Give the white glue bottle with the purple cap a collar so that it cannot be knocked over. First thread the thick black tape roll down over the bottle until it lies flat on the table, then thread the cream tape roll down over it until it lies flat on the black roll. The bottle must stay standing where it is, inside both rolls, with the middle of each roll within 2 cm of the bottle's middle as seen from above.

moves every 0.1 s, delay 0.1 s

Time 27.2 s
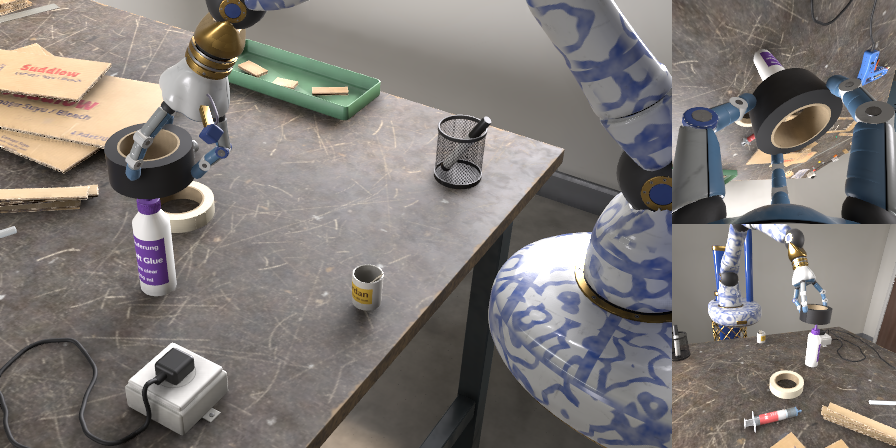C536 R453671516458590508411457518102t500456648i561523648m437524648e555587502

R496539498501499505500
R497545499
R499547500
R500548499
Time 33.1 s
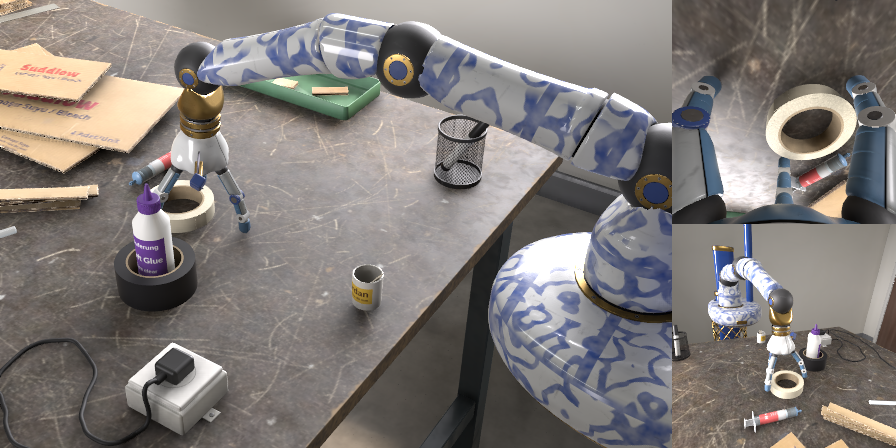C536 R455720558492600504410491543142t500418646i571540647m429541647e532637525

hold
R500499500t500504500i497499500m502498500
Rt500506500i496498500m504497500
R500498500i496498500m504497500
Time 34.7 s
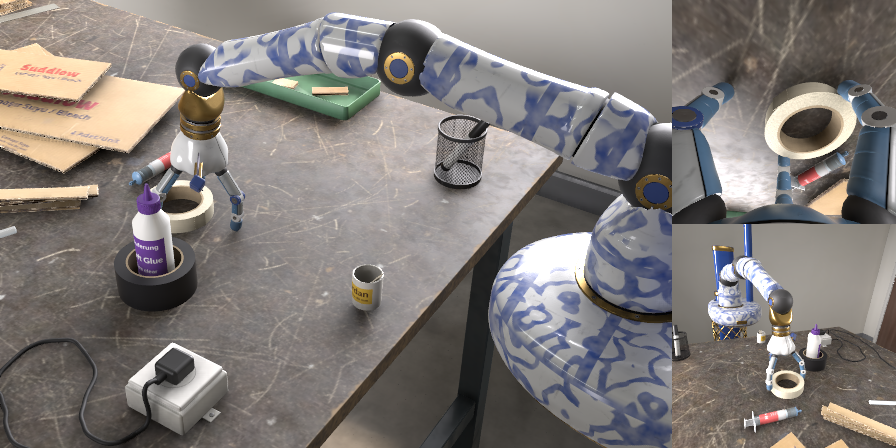C536 R454720558490599505410489543125t500432646i563536647m438536647e532637525

hold
R499501500
R498501501500500501500
R498501501t500503501
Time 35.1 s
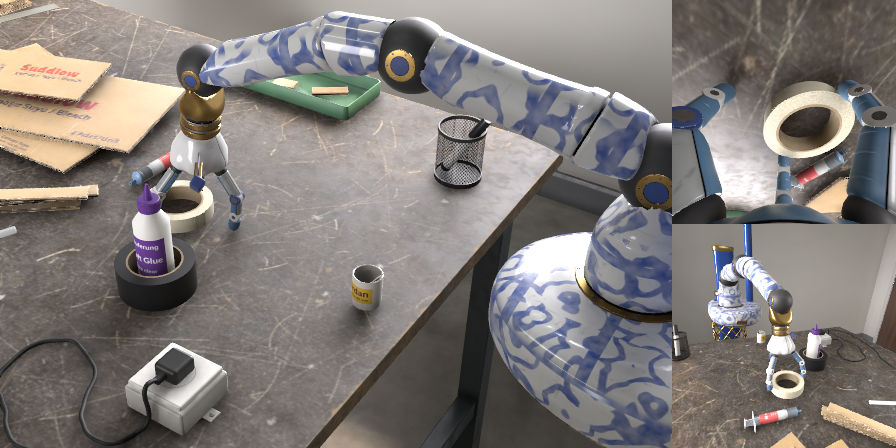C536 R454720558489599505410488543125t500433646i563536647m438536647e532636525

R498501501501500502500t500501501
Rt500505502i492495502m509495502
R498502501501500502500t500515501i479488502m521488502
Rt500525501i467481501m533481500
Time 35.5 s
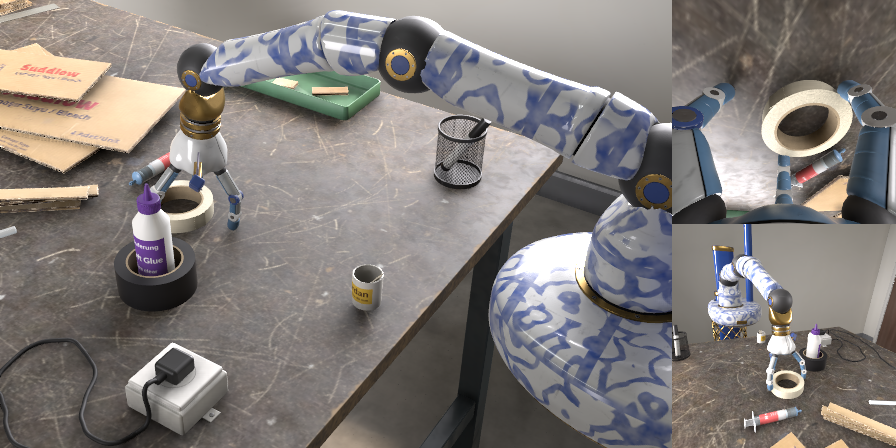C536 R453720559488599506410487542122t500433647i561535647m440534647e532635525

R498503501501500502500t500527499i465482499m535482498
R498503501501500502500t500517499i465485499m535485498
R499503500501500502500
Rt500501500
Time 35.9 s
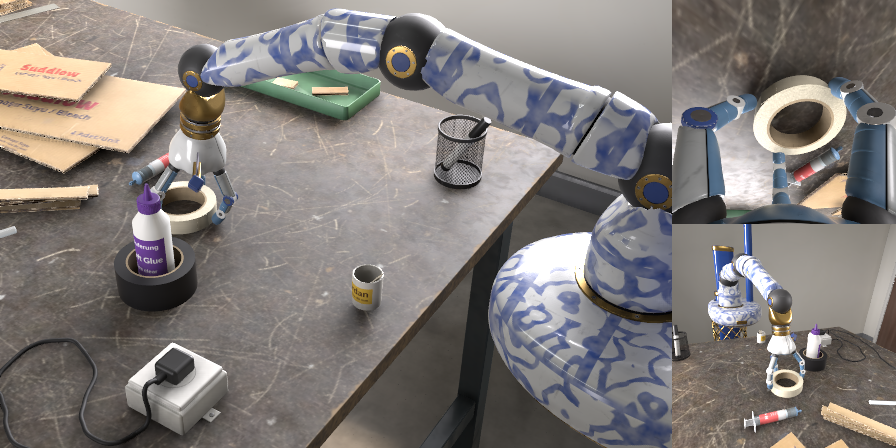C536 R452720559486599507411484542097t500459647i560525648m442524647e533634525

R500503500500500501500
R499503500500500501500m535491498
R499501500501500501500i465491499
R500494500t500502500i466492499m534493498
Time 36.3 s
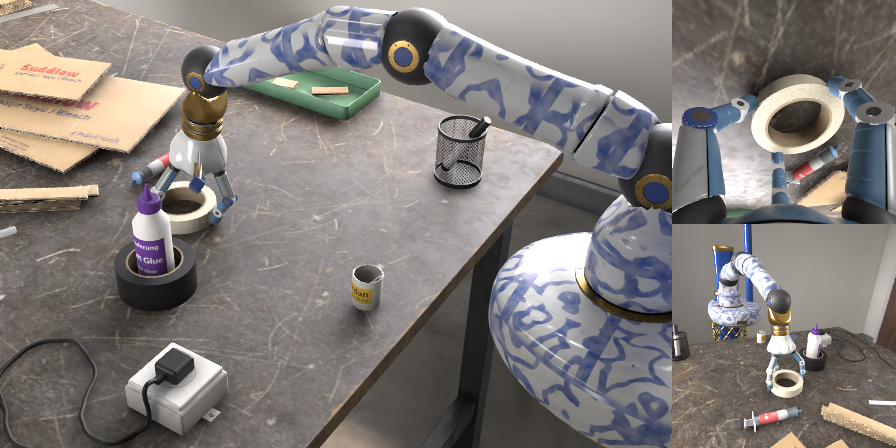C536 R452720559483598508411481542096t500458647i560523648m442522647e533633525

R500484500500499501500
R501468499500497501500
R501456497500496501500
R500449494501496502500
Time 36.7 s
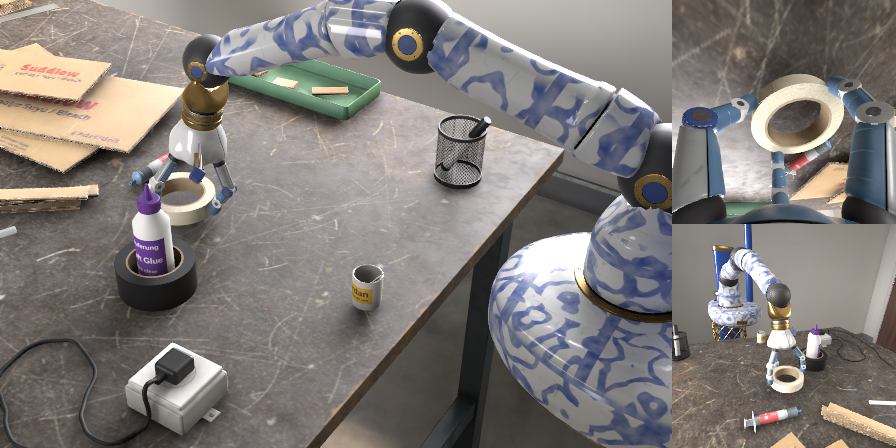C536 R452710559481598508410480539096t500458647i560523648m442522648e536624524

R500446491501495502500
R501446486501495502500
R500448483500495502500
R500452476500495501500i465493499
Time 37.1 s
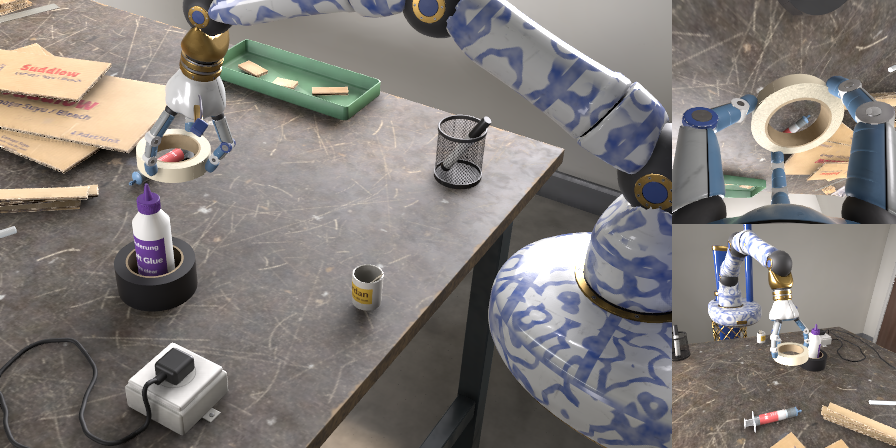C536 R452688554477597508409476533096t500458647i560523648m442522648e541610520

R499457469501495501500
R499469458501495502500
R499481451500494502500
R499491448500495502500
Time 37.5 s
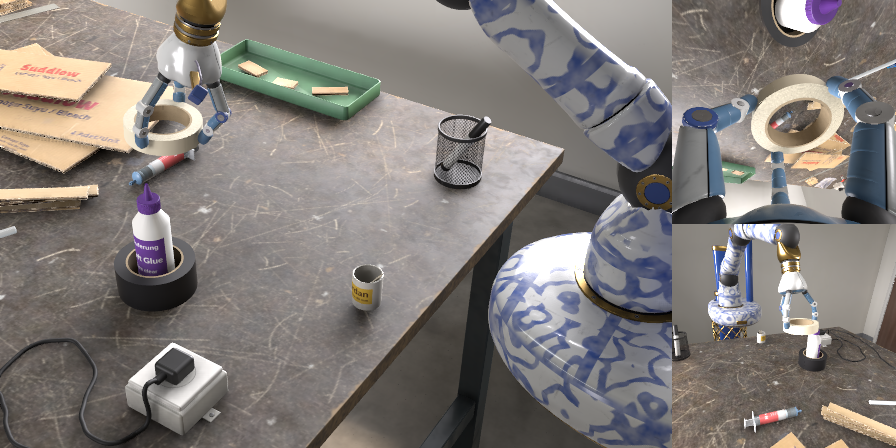C536 R452672539474596507407473525096t500458647i560523648m442522648e546599512

R498498450500495502500m535493498
R499500459500496501500
R499500470500497501500
R499500482
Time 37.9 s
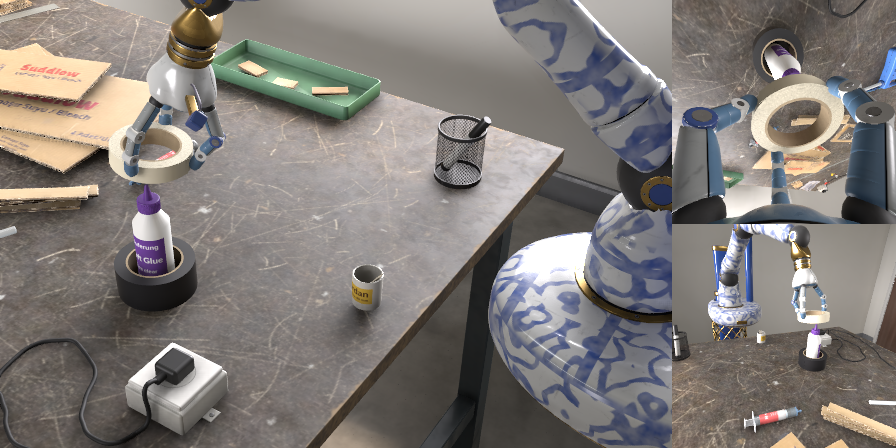C536 R452671520471596506406471519096t500458647i560523648m442522648e548594504

R500499491
R500499496
R500500498
R500500499
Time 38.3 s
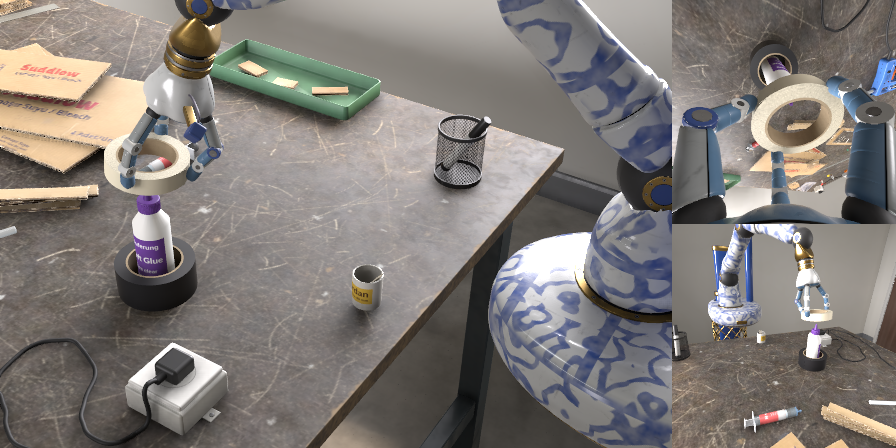C536 R451671516471595506406470518096t500458647i560523648m442522648e548593503

Rm535494498
hold
hold
R501508500
R500518500500500501500
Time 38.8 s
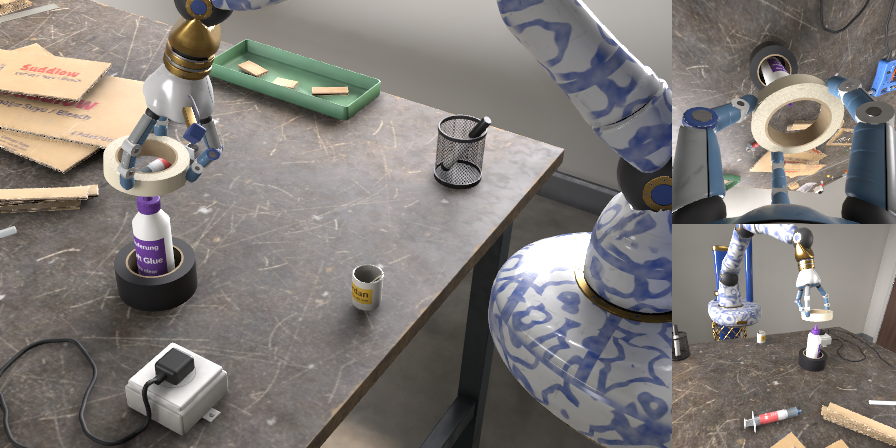C536 R452672515471595506406470518096t500458647i560523648m442522648e548593503

R499528500
R500535500501499502500
R501540499
R501541499500500501500
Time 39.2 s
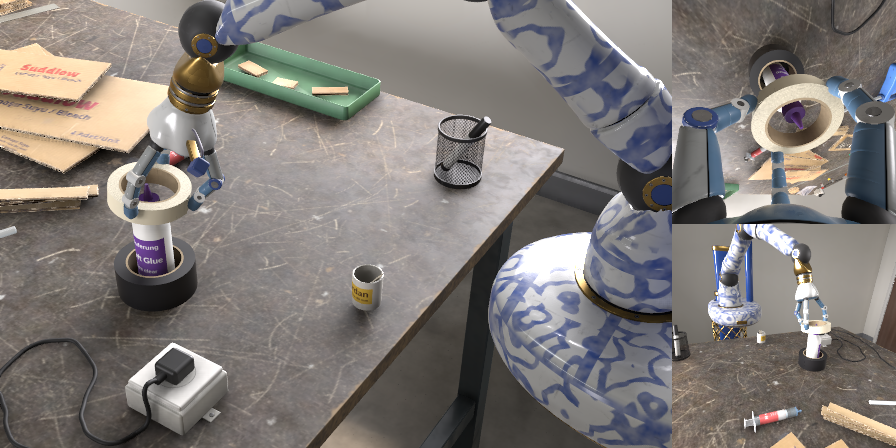C536 R451687515469595506407468517096t500458647i560523648m442522648e545597504

R501538500
R501534500
R502528500
R501522499
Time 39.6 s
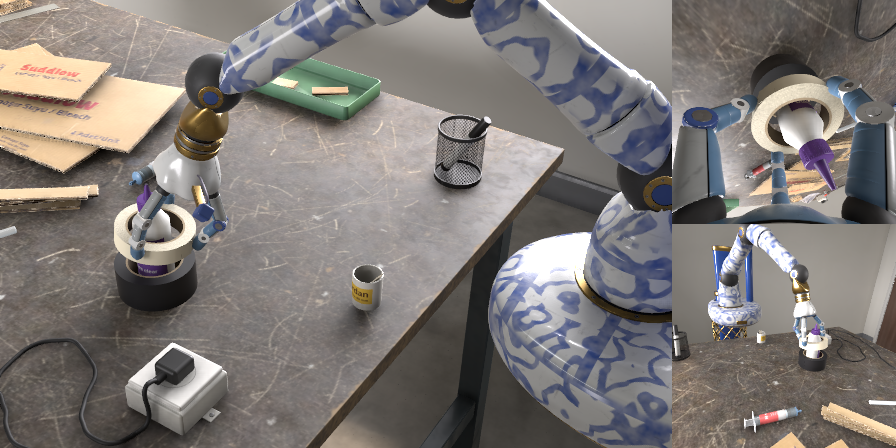C536 R452702516469595506407468518096t500458647i560523648m442522648e541602504

R500516499
R500513500
R501509500
R501506500
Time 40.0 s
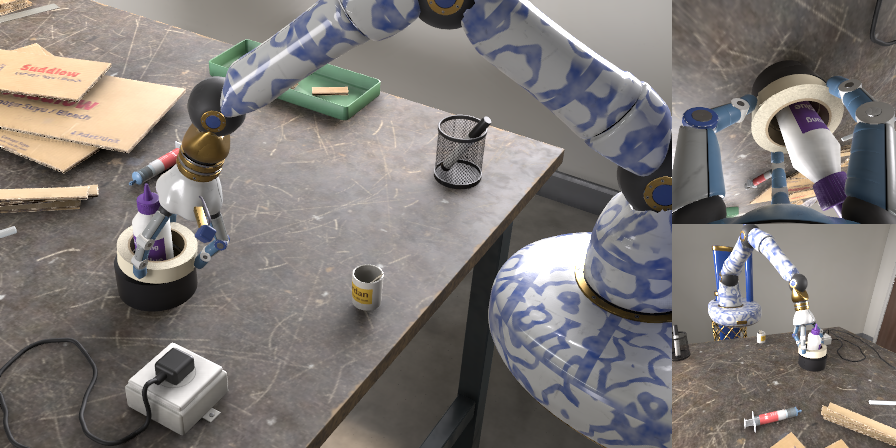C536 R452708515469595506407468518096t500458647i560524648m442522648e539604505

R501504500
R500503500
hold
hold
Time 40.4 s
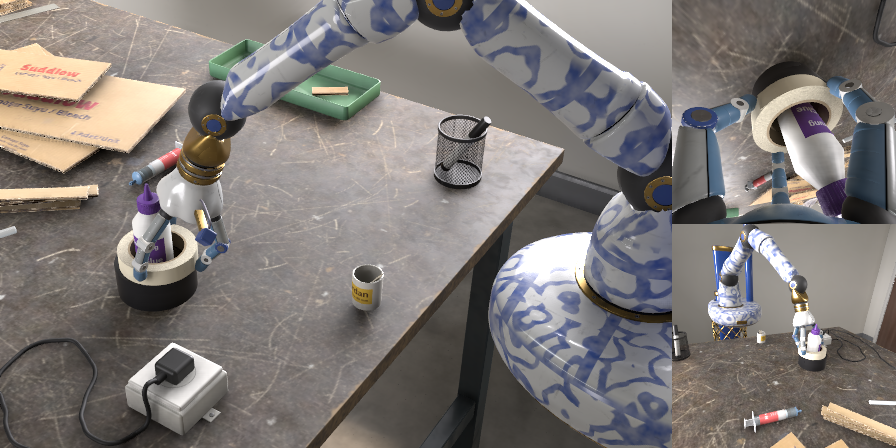C536 R452709515469595506407468518098t500457648i561523648m441522648e539605505

Rt500501501i476490501m524490500
R501501500t500501500i491498501m509498501
R501500500t500500499i500501500m500501500
R501499500t500499499i501501500m499502500
R502497500t500498500i501501501m499501501
R503495499t500497500i501501500m499501500
R503493499t500493500i504505500m496505500
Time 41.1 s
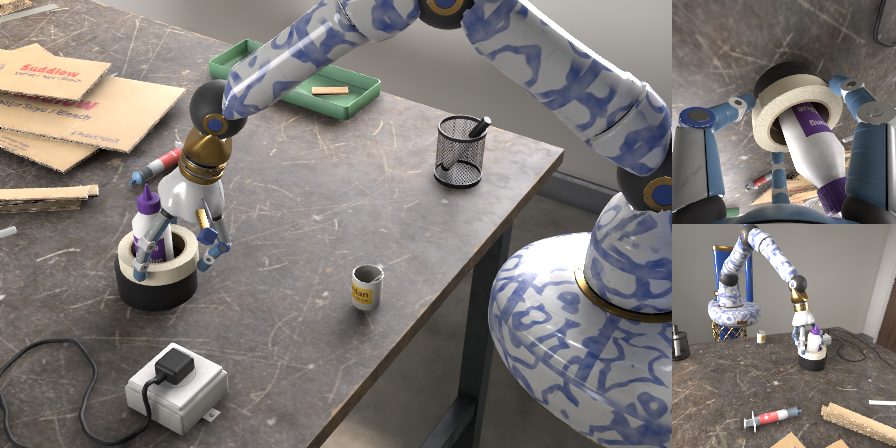C536 R453708515469595506407468518103t500455647i563525648m439524648e540604505

R504491499t500483500i508511500m492511500
R509487498t500474500i508512499m490514499
R514482497t500471500i504510499m493511499
R520474496m497506499
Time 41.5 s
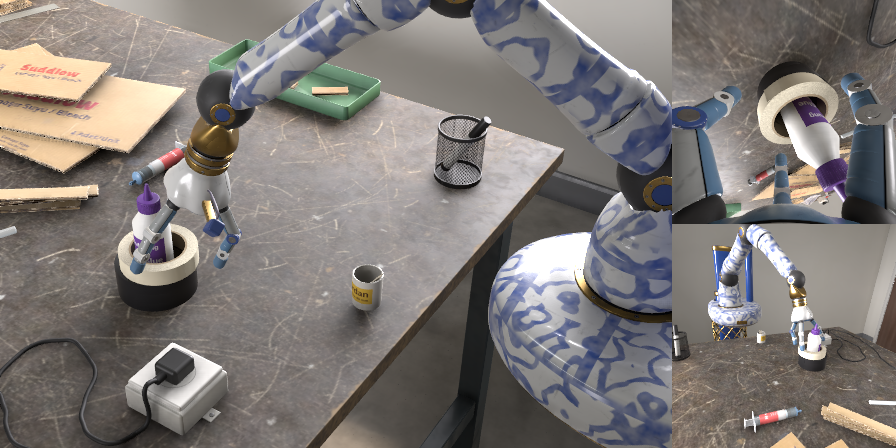C536 R456702514468595506407468518138t500429647i571537647m430537647e544598504

R525468495t500491500i500503499m499503500
R528465495t500495499m500502500
R528465494t500498500
R527466494i501501500
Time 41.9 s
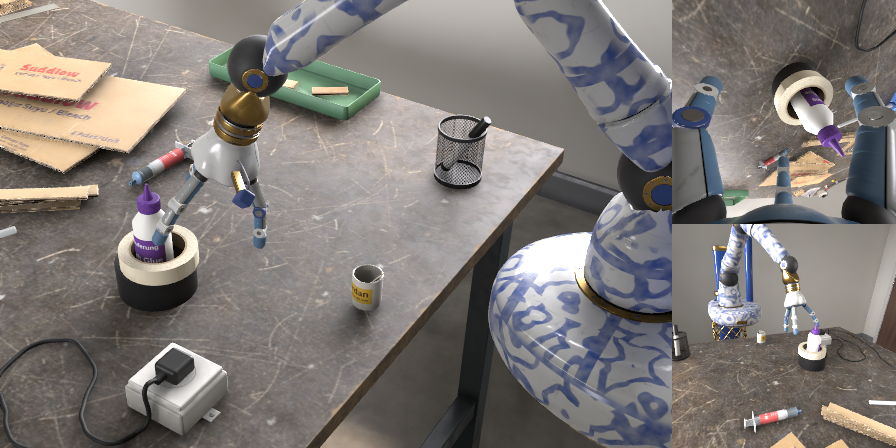C536 R468688512468594506407467518142t500417647i570540647m429541647e556586501

R524470495
R518477497
R512485498
R506492499
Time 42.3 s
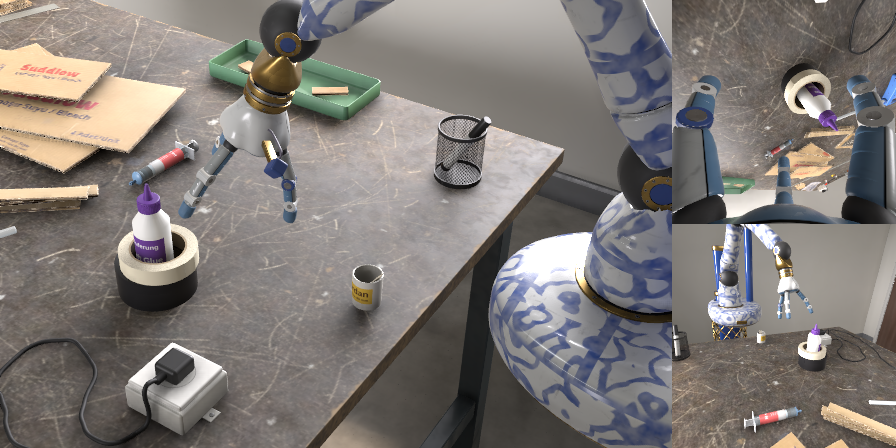C536 R476678511468595506407467518142t500418647i571541647m429541647e566579499

R504496499
R502498500
hold
hold
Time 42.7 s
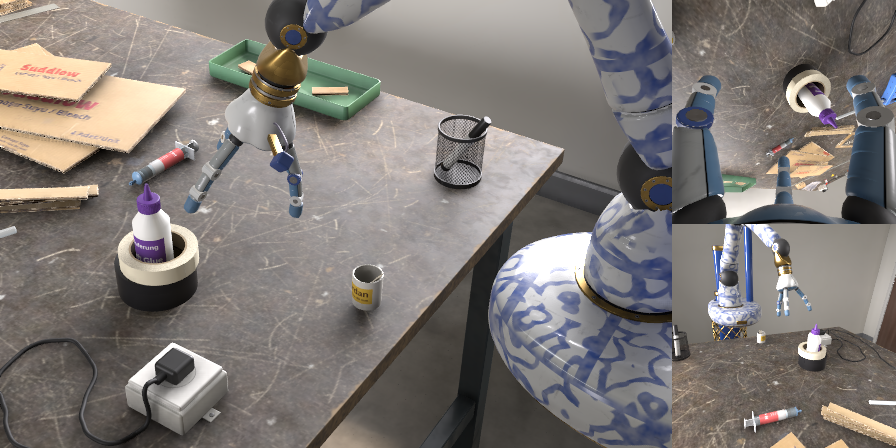C536 R477677511468595506407468518142t500418647i571541647m429541647e567579499

hold
hold
hold
hold
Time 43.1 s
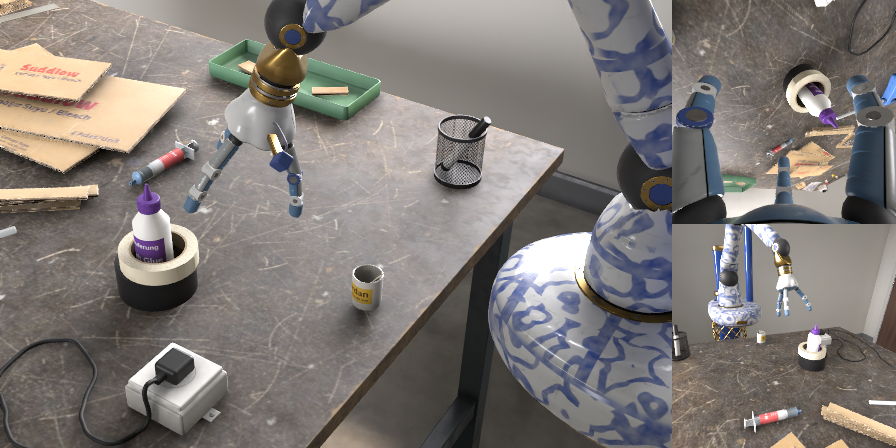C536 R477677511469595506407468518142t500418647i571541647m429541647e567579499

hold
hold
hold
hold
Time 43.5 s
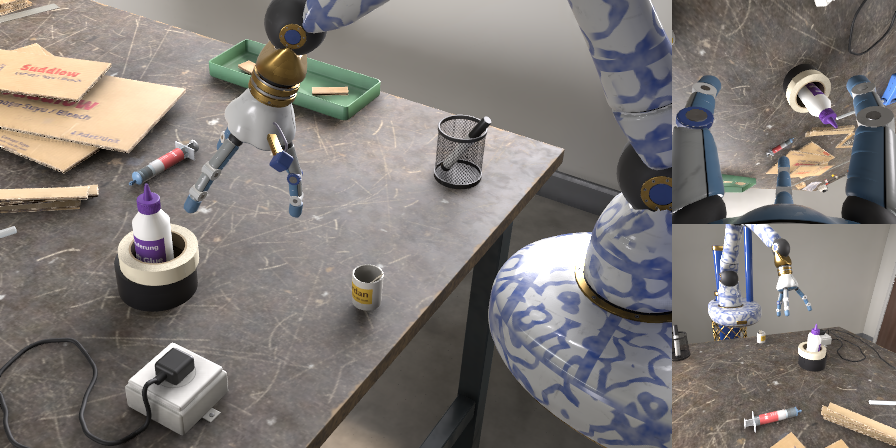C536 R477677511469595506407468518142t500418647i571541647m429541647e567579499

done
